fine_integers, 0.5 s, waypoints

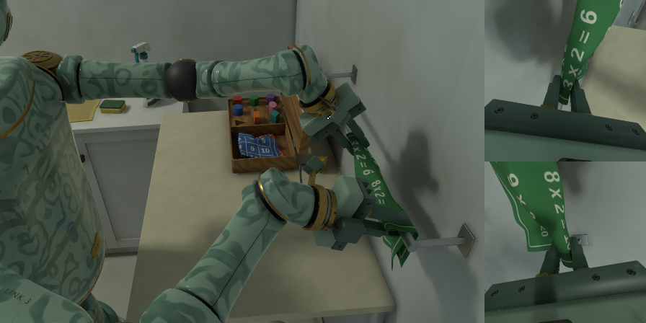R 699 -166 334, 94 1 -35, 35 0 94, 19. L 699 44 342, 62 -1 -79, -79 0 -62, 18. Base. Camera 447 -601 805, 3 80 -60, 100 -6 -4
69924,-16611,33358,14599,14798,10272,1885,69878,4375,34159,-18364,18410,-6454,1808,0,0,0

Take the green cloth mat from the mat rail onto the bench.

69005,-16644,33677,14595,14790,10280,1339,69331,4469,34921,-18292,18364,-6438,1101,1,-12,-1
